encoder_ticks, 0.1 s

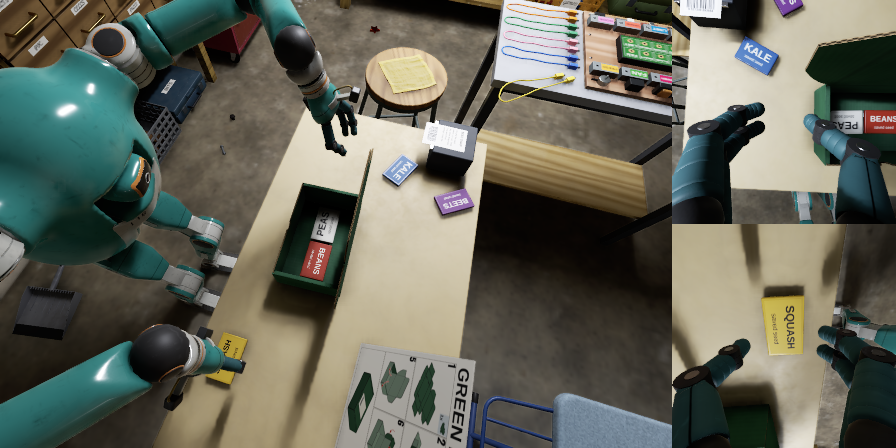R joints 138 88 -118 119 -77 68 53, 445 -292 68, 0 1 -100, -100 5 0, 75, tips 0 -47 145, 12 45 146, -12 45 147. L joints 106 75 -60 107 -101 85 -35, 590 224 171, 43 -2 -90, -4 -100 0, 43, tips 0 31 146, 12 -29 147, -12 -29 147. Torso joints 386. Base. Camera 680 -261 769, -9 41 -91, 97 23 0
3613,3053,704,3401,1175,2825,2655,75,0,-47,145,12,45,146,-12,45,147,3250,2900,1364,3269,904,3012,1653,43,0,31,146,12,-29,147,-12,-29,147,386,0,0,2048

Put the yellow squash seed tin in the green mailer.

3583,3027,667,3402,1139,2761,2672,77,0,-47,145,12,46,146,-12,46,147,3249,2900,1364,3269,904,3011,1653,42,0,31,146,12,-29,147,-12,-29,147,386,0,0,2048
